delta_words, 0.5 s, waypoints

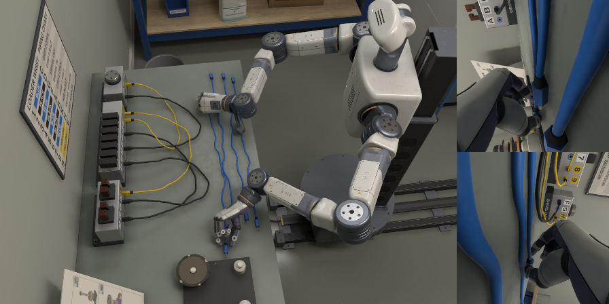R -112 1313 1148, -28 54 79, -96 -9 -28, 8, tips 12 31 123, 15 64 126, 7 44 74, -10 40 66, -21 39 59. L -28 1313 557, -3 54 -84, 100 10 2, 9, tips 12 -30 124, 15 -64 125, 6 -43 74, -10 -40 66, -21 -39 60. Base. Camera 1322, -1 82 57, 100 2 0

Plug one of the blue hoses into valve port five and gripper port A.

R left 1 down 3 away 1 tipright 1 close 7t504504501i501494500m500500500r500500499l501500500 L left 1 down 3 near 1 ccw 1 close 9t504495501i501506500m500500500r500500500l501500499 B501500500
